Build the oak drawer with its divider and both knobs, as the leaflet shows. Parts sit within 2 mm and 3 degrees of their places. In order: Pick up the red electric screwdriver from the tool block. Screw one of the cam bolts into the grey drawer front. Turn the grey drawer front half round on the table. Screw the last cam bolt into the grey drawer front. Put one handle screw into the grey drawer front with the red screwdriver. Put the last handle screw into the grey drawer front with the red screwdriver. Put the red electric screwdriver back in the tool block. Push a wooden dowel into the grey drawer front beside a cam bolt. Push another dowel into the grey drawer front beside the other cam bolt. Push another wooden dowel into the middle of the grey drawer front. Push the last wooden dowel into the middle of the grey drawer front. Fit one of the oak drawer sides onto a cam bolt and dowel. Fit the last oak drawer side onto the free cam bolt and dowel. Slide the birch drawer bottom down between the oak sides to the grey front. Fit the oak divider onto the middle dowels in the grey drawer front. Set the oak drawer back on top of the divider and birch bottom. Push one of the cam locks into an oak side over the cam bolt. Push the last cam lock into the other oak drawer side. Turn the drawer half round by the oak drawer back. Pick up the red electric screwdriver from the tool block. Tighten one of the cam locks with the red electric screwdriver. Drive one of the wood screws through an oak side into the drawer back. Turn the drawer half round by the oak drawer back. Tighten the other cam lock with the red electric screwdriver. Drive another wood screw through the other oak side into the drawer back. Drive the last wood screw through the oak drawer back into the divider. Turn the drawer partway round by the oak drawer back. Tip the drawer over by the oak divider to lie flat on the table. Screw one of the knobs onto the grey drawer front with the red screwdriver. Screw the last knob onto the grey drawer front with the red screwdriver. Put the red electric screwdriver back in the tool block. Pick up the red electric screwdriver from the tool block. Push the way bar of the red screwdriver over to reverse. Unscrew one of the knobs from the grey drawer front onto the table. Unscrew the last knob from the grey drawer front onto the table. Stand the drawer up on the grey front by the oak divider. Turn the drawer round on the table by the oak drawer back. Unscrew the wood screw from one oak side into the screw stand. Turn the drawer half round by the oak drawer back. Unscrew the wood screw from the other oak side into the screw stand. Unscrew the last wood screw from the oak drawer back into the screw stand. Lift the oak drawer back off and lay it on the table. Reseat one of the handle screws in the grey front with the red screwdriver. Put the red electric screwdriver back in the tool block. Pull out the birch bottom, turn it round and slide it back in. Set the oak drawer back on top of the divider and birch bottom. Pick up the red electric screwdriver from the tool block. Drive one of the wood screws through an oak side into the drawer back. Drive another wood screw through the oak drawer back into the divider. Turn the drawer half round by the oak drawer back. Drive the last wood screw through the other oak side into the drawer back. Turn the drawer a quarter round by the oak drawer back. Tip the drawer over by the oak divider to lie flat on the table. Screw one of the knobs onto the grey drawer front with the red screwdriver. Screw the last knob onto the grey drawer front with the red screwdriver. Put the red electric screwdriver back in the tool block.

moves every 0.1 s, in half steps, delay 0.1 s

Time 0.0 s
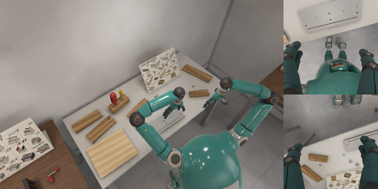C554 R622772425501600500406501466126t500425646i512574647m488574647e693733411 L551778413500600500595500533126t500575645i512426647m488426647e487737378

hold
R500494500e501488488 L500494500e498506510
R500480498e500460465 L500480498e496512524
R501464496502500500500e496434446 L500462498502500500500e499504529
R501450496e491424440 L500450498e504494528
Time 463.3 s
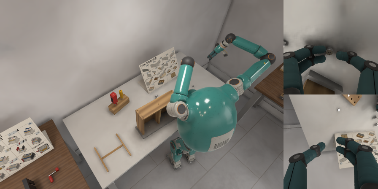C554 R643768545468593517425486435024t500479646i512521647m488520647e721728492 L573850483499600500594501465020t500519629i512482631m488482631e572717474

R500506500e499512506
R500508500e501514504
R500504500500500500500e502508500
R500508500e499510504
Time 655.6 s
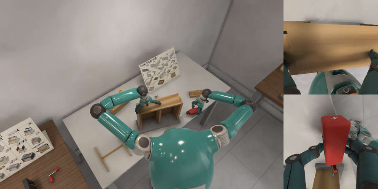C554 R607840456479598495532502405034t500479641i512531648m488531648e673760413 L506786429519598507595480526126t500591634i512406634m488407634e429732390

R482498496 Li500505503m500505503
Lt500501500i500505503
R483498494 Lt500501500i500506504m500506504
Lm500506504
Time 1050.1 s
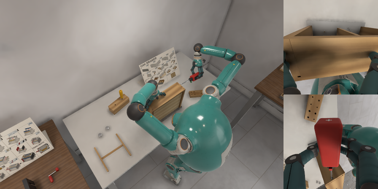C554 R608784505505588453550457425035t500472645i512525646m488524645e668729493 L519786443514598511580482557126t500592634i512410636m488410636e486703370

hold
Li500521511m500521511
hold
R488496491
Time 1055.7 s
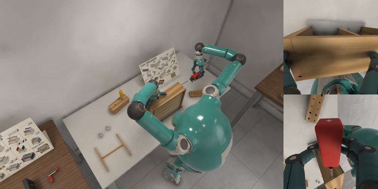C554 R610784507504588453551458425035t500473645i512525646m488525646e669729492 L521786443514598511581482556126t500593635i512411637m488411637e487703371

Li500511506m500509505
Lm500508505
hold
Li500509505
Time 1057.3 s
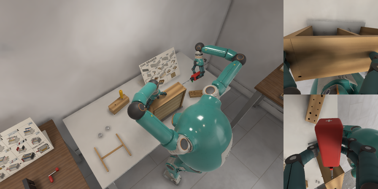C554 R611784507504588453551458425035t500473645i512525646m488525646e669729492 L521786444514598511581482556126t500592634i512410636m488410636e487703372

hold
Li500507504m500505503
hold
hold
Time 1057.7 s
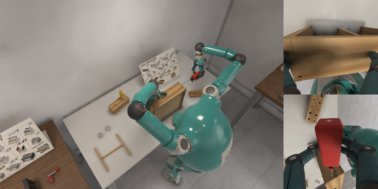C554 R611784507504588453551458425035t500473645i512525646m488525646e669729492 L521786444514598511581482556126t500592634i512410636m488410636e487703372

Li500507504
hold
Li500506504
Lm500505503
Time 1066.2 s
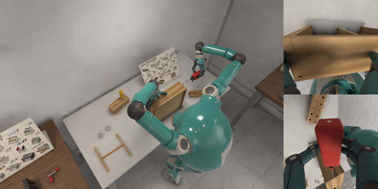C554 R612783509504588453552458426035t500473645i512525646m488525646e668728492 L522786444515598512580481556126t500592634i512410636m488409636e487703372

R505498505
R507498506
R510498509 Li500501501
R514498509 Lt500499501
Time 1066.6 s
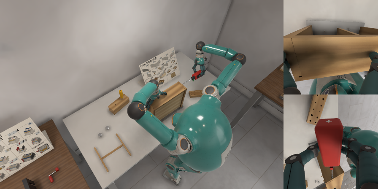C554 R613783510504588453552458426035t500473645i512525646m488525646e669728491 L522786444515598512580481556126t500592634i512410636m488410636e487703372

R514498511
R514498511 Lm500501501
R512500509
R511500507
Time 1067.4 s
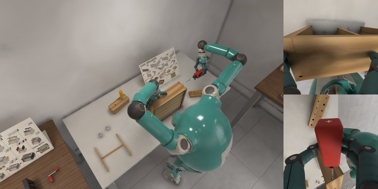C554 R617783513504588453553458426035t500473645i512525646m488525646e669728491 L522786444515598512580481556126t500592634i512410636m488410636e487703372

hold
L499496498i500499500
L497488497m500499500
L493474496
L491460496t500501500
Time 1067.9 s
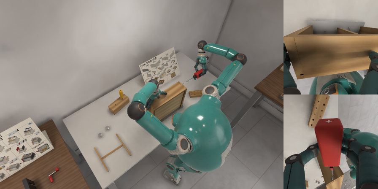C554 R617783513504588453552458426035t500473645i512525646m488525646e669728491 L522784444515598512580481556126t500591635i512409636m488410636e487703371

L491448494
L491444494
L493456496
L497474497
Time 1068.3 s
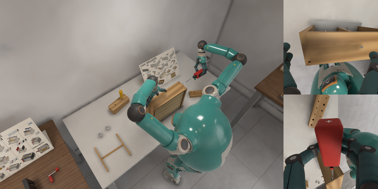C554 R617783513504588453552458426035t500473645i512525646m488525646e669727491 L520775443515598512580481556126t500592635i512409636m488409636e487700367

L499488498
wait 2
L500500500
Lt500499500
Lt500497502i500502502m500502502
Lt500492505i500508505m500508505
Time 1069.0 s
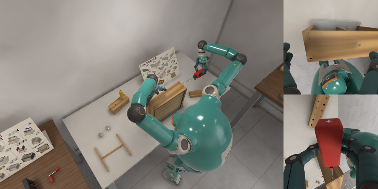C554 R617783513504588453552458426035t500473645i512525646m488525646e669727491 L519771442515598512580481556126t500592635i512409636m488409636e487700366

Lt500487509i500513509m500513509
Lt500486509i500515509m500514509
Lm500511506
hold
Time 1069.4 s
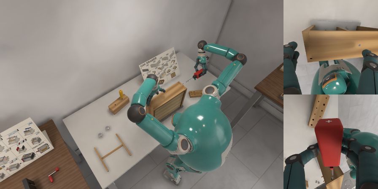C554 R617783513504588453552458426035t500473645i512525646m488525646e669727491 L519771442515598512580481556126t500579644i512422645m488421644e487700366

hold
hold
L501498502502508500500t500495500i500505501m500505501
L507494506501518502500t500489500i500511501m500506501
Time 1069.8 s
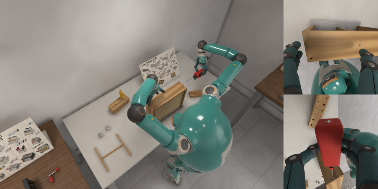C554 R617783513504588453552458426035t500473645i512525646m488525646e669727491 L519771442515598512581481556126t500575646i512426646m488426646e487700366

L512490509503532505500i500510500m500506500e507498514
L520486513504546507500t500497499i500503499m500504499
L523482516506556508500t500500499i500502499m500504499
L525482516508560508500t500499500m500504500
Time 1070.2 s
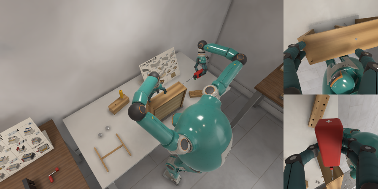C554 R617783513504588453553458426035t500473645i512525646m488525646e669727491 L523768445514599511594484531114t500566646i512436647m488434646e488700368

L523482516508560508500t500492502i500508501m500508502
L525482516506562508500t500498500i500501500m500501500
L525484516506562508500i500499500e508506527
L525486516506560508500t500503499e511502523
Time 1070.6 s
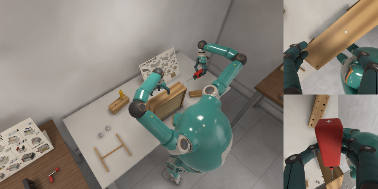C554 R617783513504588453552458426035t500473645i512525646m488525646e669727491 L528765448513599510598489485105t500562646i512440647m488439647e488702374

L523484516506558508500m500499500
L523486516504560507500
L523486516504562507500
L525488518504562507500
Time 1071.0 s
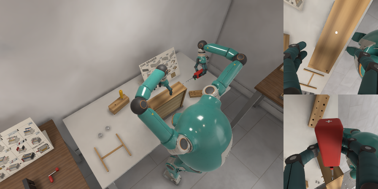C554 R617783513504588453553458426035t500473645i512525646m488525646e669728491 L532762451511599509586495449110t500564646i512438647m488437647e491704380

L525488518506562508500e514508530
L525490516505562505500e514506526
L525492514505562505500
L525494516505560505500
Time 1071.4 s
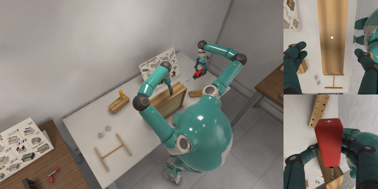C554 R617783513504588453552458426035t500473645i512525646m488525646e669728491 L538759455510599508553501416110t500564646i512438647m488437647e493706386

L523492516504560507500
L523494516504560507500
L525496516503562505500e518510529
L525498516503562505500
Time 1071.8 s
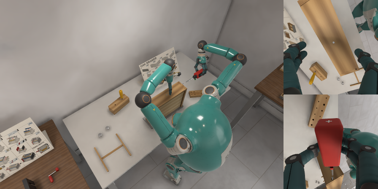C554 R617783513504588453553458426035t500473645i512525646m488525646e669728490 L544758458508599506505506400110t500564646i512438647m488437647e496709392

L525498518505562505500
L523504518503562505500
L525500516503560505500
L525502516503560507500e523508524
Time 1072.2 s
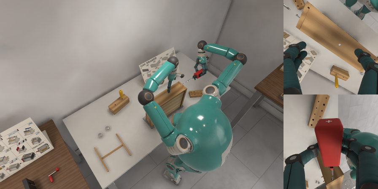C554 R617784513504588452552458426035t500473645i512525646m488525646e669727491 L548758462507600505464508407110t500564646i512438647m488437647e500712399

L525504514503560505500e523508524
L523504514503560505500e521510523
L523504516503560505500
L525508516501562504500
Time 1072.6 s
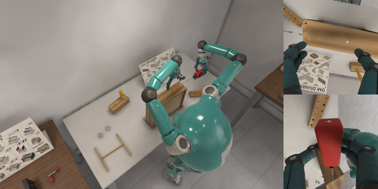C554 R617783513504588453552458426035t500473645i512525646m488525646e669728491 L553759465506600504428507431110t500564646i512438647m488437647e505714404

L525512516501564504500
L525510518501564504500
L525510516501562504500e528512521
L525512516501562502500e526510519
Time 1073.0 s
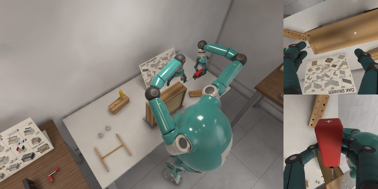C554 R617783513504588453553458426035t500473645i512525646m488525646e669728491 L559760469504600503404504472110t500564646i512438647m488437647e510718410

L523512516501560502500
L523514516501560502500
Rt500542477m500463482 L525514516501562504500
L525514516501562504500
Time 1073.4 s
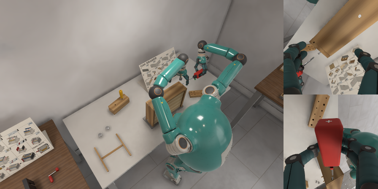C554 R617783513504588453552458426035t500473645i512525646m488525646e669728491 L564764473503600502403502523110t500564646i512438647m488437647e516721414

L525516516500562502500
L525516516500562502500e531514516
L523516516500560502500e530508511
L522514513500554502500
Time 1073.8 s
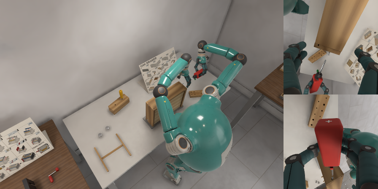C554 R617783513504588453553458426035t500473645i512525646m488525646e669728491 L570767476501600501423500564110t500564646i512438647m488437647e523725418

L516510510500540502500
L509504506500524502500
L503502503500512500500
hold
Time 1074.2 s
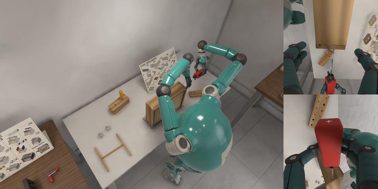C554 R617783513504588453553458426035t500473645i512525646m488525646e669728491 L573769478500600499442500581110t500564646i512438647m488437647e528726420

hold
L500510500t500497500i500502500m500503500
L500522500502498500500t500491501i500505501m500506501
L500536500t500498500i500502500m500503500
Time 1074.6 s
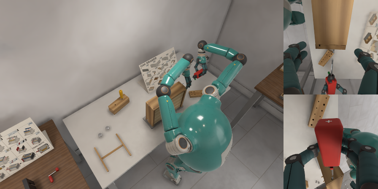C554 R617783513504588453552458426035t500473645i512525646m488525646e669728491 L573770478500600500443500582107t500563646i512439647m488438647e528727420

L498546500t500491501i500507501m500506501
L498544500t500503500i500499500m500499500
L500536498t500493501i500506501m500506501
L500524498t500505499i500497499m500497499
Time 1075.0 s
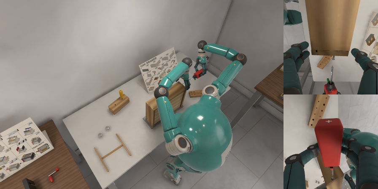C554 R617783513504588453552458426035t500473645i512525646m488525646e669728491 L573779478500600500442500581098t500558646i512442648m488442647e525732421

L500516500
L500508500m500496499
hold
hold
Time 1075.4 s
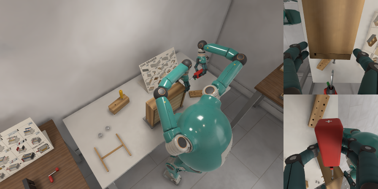C554 R617783513504588453552458426035t500473645i512525646m488525646e669728491 L573782478500600501442500581103t500561646i512441647m488440647e524734421

hold
Lt500489500i500508500m500508500
Lt500486500i500512500m500512500
Li500512500m500512500
Lt500503500i500501500m500501500
Lt500484501i500514501m500514501
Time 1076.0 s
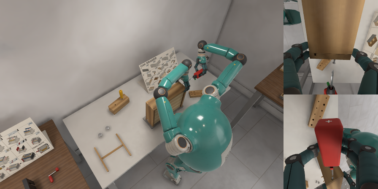C554 R617783513504588453552458426035t500473645i512525646m488525646e669728491 L573782478500600500442500581091t500555645i512447646m488446646e524734421

Lt500463496i500528498m500529498
Lt500448489i500540495m500540495
hold
Lt500447486i500543493m500543493
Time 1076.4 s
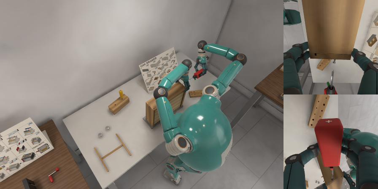C554 R617783513504588453552458426035t500473645i512525646m488525646e669728491 L573782478500600501442500581088t500553646i512448647m488448647e524734421

Lt500448486i500543492
hold
hold
R491500496
R481500492
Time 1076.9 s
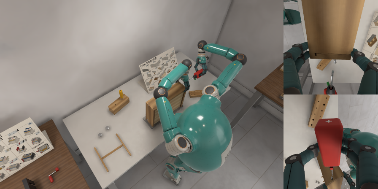C554 R617783513504588453552458426035t500473645i512525646m488525646e669728491 L573782478500600500442500581087t500553646i512448647m488448647e524734421

R476502488
R478500489
R487500493
hold
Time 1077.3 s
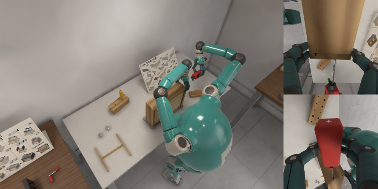C554 R612784511504588453552458426035t500473645i512525646m488525646e668728492 L573782478500600500442500581087t500553646i512448647m488448647e524734421

hold
R500498500
hold
R499498498
R495498497
R495498497
R495498497
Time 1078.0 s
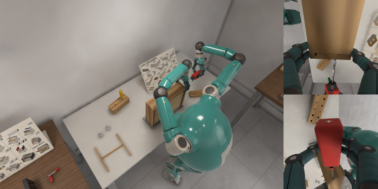C554 R612784510504588453552458426035t500473645i512525646m488525646e668728492 L573782478500600500442500581087t500553646i512448647m488448647e524734421

R495498495
R495498495
R493498496
hold
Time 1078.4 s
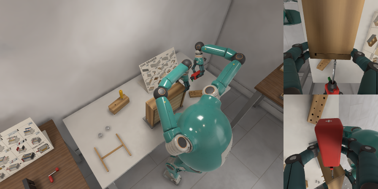C554 R611784510504588453552458426035t500473645i512525646m488525646e668728493 L573782478500600500442500581087t500553646i512448647m488448647e524734421

R495498497
hold
hold
hold
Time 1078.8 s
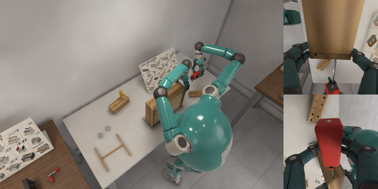C554 R611784510504588453552458426035t500473645i512525646m488525646e667728493 L572782478500600500442500581087t500553646i512448647m488448647e524734421

hold
hold
R500498500
R504498501
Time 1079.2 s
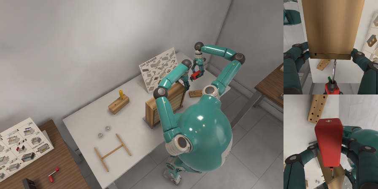C554 R610784509504588453552458426035t500473645i512525646m488525646e667728493 L572782478500600500442500581087t500553646i512448647m488448647e524734421

R505498503
R507498506
R509498506
R511498507
